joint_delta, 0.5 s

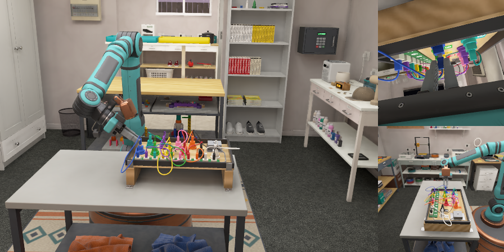R joints -16 -1 114 54 81 -113, 527 320 125, -31 74 -59, -92 -39 0, 12. Camera 1610 1023 568, -87 -39 -29, -42 91 2

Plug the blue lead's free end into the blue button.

R496505510497486491488
